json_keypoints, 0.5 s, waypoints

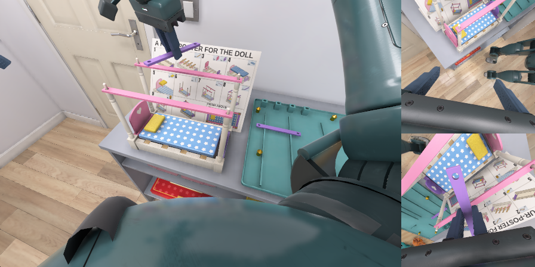R 502 -162 325, 10 -28 -95, 94 33 0, 17. L 487 179 353, -3 -44 -90, -100 7 0, 110. Base. Head -27 49. Camera 99 -35 494, 58 -29 -76, -45 -89 0
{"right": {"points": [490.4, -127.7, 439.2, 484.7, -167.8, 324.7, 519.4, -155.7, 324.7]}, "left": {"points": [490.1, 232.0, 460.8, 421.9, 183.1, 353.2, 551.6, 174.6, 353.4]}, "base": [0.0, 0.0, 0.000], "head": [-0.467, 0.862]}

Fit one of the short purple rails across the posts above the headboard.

{"right": {"points": [542.0, -27.7, 423.7, 558.5, -61.5, 309.3, 573.6, -48.4, 309.4]}, "left": {"points": [490.0, 232.4, 460.6, 421.8, 183.3, 353.1, 551.5, 174.9, 353.2]}, "head": [-0.464, 0.862]}
